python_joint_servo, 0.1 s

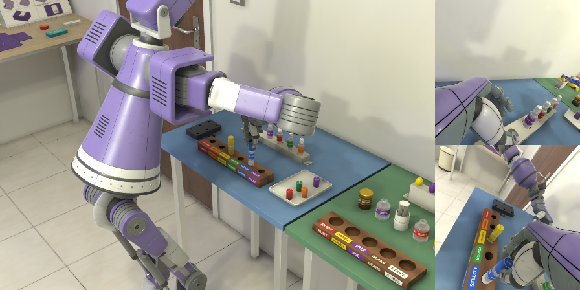R joints 104 72 -112 135 72 -35 -4, 323 -139 932, 0 1 -100, 35 94 0, 11, tips 14 34 124, 24 62 125, 6 60 124, -10 43 55. L joints 64 38 -64 73 126 -39 -13, 514 44 885, -33 -78 -53, -92 39 0, 34, tips 14 -22 124, 24 -71 125, 6 -72 125, -10 -40 66. Torso joints 478. Base. Camera -742 -1316 1868, 53 68 -51, 78 -63 -3
right.servo_j([1.824, 1.255, -1.961, 2.354, 1.249, -0.610, -0.075])
right.gripper.move(0.011)
right.move_thumb(0.014, 0.034, 0.124)
right.move_index(0.024, 0.062, 0.125)
right.move_middle(0.006, 0.060, 0.124)
right.move_ring(-0.010, 0.043, 0.055)
left.servo_j([1.113, 0.662, -1.120, 1.273, 2.197, -0.681, -0.232])
left.gripper.move(0.034)
left.move_thumb(0.014, -0.022, 0.124)
left.move_index(0.024, -0.071, 0.125)
left.move_middle(0.006, -0.072, 0.125)
left.move_ring(-0.010, -0.040, 0.066)
torso.move(0.478)
base.move(0.000, 0.000, 0.000)

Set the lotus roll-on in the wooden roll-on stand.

right.servo_j([1.807, 1.248, -1.965, 2.344, 1.229, -0.597, -0.070])
right.gripper.move(0.000)
right.move_thumb(0.015, 0.046, 0.120)
right.move_index(0.022, 0.051, 0.121)
right.move_middle(0.007, 0.058, 0.124)
left.move_middle(0.006, -0.071, 0.125)
